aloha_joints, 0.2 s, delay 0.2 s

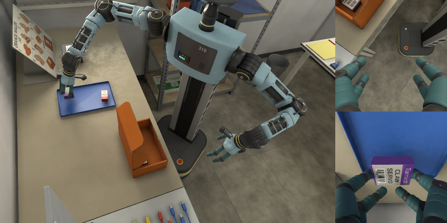R joints 75 83 -105 90 69 -47 -35, 453 -546 814, 27 -21 -94, 60 80 0, 59, tips 19 -36 131, 19 40 131, -19 16 128, -19 -15 128. L joints -27 63 26 127 91 -91 25, 328 300 929, -1 -42 -91, -100 0 0, 87, tips 19 51 132, 19 -52 131, -19 -52 131, -19 52 131. Torso joints 707. Base. Camera 924 293 1794, -57 -26 -78, -55 83 13
[-0.480, 1.095, 0.449, 2.221, 1.588, -1.585, 0.435, 0.78, 0.019, 0.051, 0.132, 0.019, -0.052, 0.131, -0.019, -0.052, 0.131, -0.019, 0.052, 0.131, 1.315, 1.452, -1.834, 1.566, 1.209, -0.827, -0.611, 0.53, 0.019, -0.036, 0.131, 0.019, 0.040, 0.131, -0.019, 0.016, 0.128, -0.019, -0.015, 0.128, 0.707, 0.000, 0.000, 0.000]

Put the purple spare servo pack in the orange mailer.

[-0.479, 1.095, 0.449, 2.220, 1.588, -1.584, 0.435, 0.78, 0.019, 0.051, 0.131, 0.019, -0.052, 0.131, -0.019, -0.052, 0.131, -0.019, 0.052, 0.131, 1.337, 1.542, -1.778, 1.977, 1.005, -1.083, -0.181, 0.39, 0.019, -0.020, 0.129, 0.019, 0.015, 0.127, -0.019, 0.014, 0.128, -0.019, -0.014, 0.128, 0.707, 0.000, 0.000, 0.000]
